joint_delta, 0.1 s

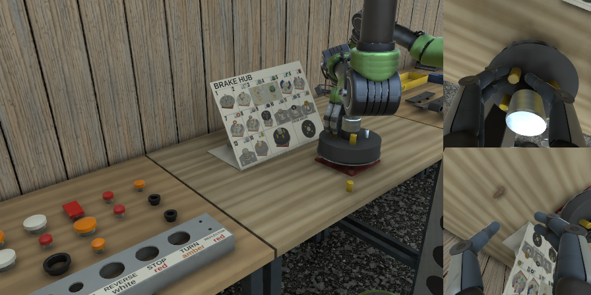R joints -1 -8 117 -24 -76 -143, 457 -260 203, 0 0 -100, -80 60 0, 56, tips 0 -37 145, 12 36 147, -12 36 146. L joints -40 -11 106 18 -70 141, 332 -9 115, -3 16 -99, 24 -96 -16, 26, tips 0 22 145, 12 -21 146, -12 -21 146. Torso joints 837. Base. Camera -415 961 618, 74 -52 -43, -59 -81 -5

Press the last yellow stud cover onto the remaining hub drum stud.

R464471543514496473477t500512500i500488500m500488500 L520494559508446497501t500501500i500500500m500499500 B500500500
